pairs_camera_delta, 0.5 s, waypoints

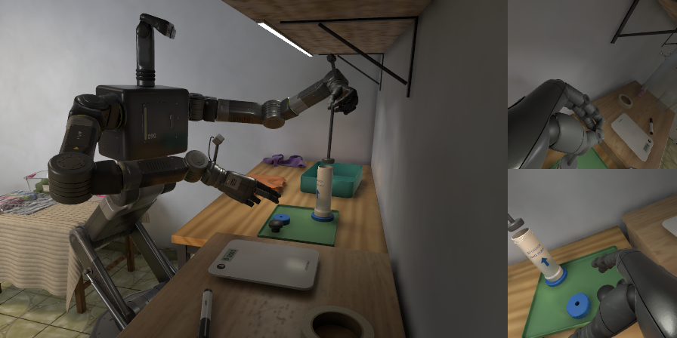R 21 74 1054, 54 40 74, 76 17 -63, 96, tips 15 -12 123, 24 106 124, 6 106 126, -10 40 66, -21 39 59. L 250 -194 1087, -61 60 -52, -73 -17 66, 4, tips 16 -36 125, 24 -56 125, 7 -56 126, -10 -43 56, -22 -42 51. Base. Camera 437, 1 -97 -24

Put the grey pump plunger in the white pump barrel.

R: position x=+0 y=+0 z=+0 thumb thumb_x=+0 thumb_y=+0 thumb_z=+0 index index_x=+0 index_y=+0 index_z=+0 middle middle_x=+0 middle_y=+0 middle_z=+0 ring ring_x=+0 ring_y=+1 ring_z=+0 little little_x=+0 little_y=+0 little_z=+0 | L: position x=-7 y=+3 z=+3 grip=-4 thumb thumb_x=+2 thumb_y=-13 thumb_z=-4 index index_x=-2 index_y=+8 index_z=-3 middle middle_x=+0 middle_y=+4 middle_z=-2 ring ring_x=+0 ring_y=+0 ring_z=+0 little little_x=+0 little_y=+0 little_z=+0
